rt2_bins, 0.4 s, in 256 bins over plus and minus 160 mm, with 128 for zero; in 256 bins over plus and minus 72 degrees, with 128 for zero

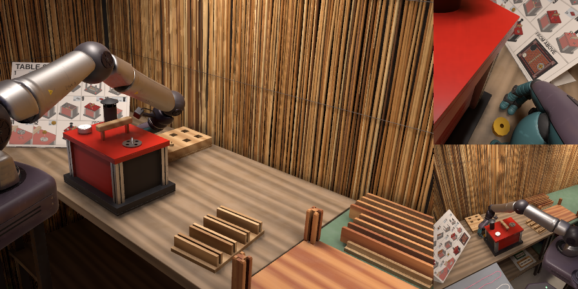R 684 96 21, -23 8 -97, 33 94 0, 47, tips 15 16 124, 24 78 125, 6 77 126, -10 40 66, -22 39 59. Base. Camera -473 -705 654, 84 37 -39, 41 -91 2

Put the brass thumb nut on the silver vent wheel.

0 128 128 128 128 128 128 150 128 129 128 128 128 128 128 128 128 128 127 128 128 128 128 128 128 128
